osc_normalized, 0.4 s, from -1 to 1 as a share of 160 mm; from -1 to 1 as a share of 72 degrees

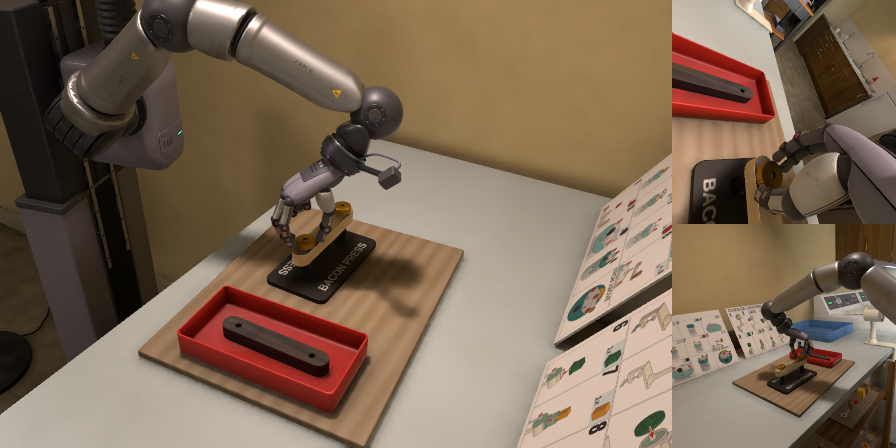R 474 -255 95, 0 0 -100, -88 -47 0, 28, tips 14 19 104, 19 60 105, 5 59 105, -9 36 47. Base. Camera 682 -906 559, -21 81 -54, 97 26 3

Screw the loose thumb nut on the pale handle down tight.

[-0.020, -0.023, 0.282, 0.001, 0.001, -0.003, -0.53, -0.008, -0.094, 0.000, 0.000, 0.086, 0.000, 0.000, 0.094, 0.000, 0.007, -0.012, 0.040, 0.000, 0.000, 0.000]
